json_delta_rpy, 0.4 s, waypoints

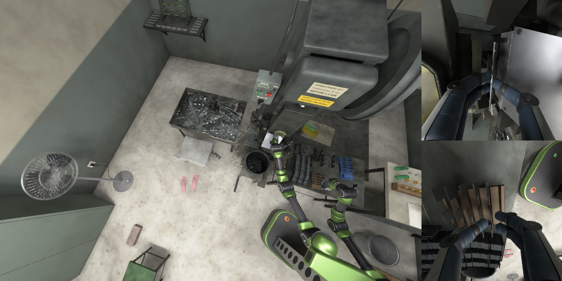R 530 238 789, -7 8 -99, -89 -45 3, 12, tips 0 -15 146, 12 14 147, -12 14 147. L 699 797 812, 90 29 -32, -31 -8 -95, 0, tips 0 7 144, 12 -6 146, -12 -5 146. Base. Camera -38 898 2167, 21 27 -94, 61 -79 -9

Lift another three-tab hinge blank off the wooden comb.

{"right": {"position": {"x": -0.6, "y": -0.6, "z": -13.7}, "rotation": {"roll": -0.4, "pitch": -0.3, "yaw": -0.5}, "index": {"index_x": 0.0, "index_y": 0.1, "index_z": 0.0}, "middle": {"middle_x": 0.0, "middle_y": -0.4, "middle_z": 0.2}}, "left": {"position": {"x": 8.6, "y": 2.6, "z": -5.4}, "rotation": {"roll": 0.6, "pitch": 0.0, "yaw": 0.0}, "thumb": {"thumb_x": 0.0, "thumb_y": -23.1, "thumb_z": -13.1}, "index": {"index_x": 0.0, "index_y": 18.6, "index_z": -10.4}, "middle": {"middle_x": 0.0, "middle_y": 23.9, "middle_z": -14.0}}, "base": {"forward": -0.1, "left": -0.1, "turn_left": 0.0}}
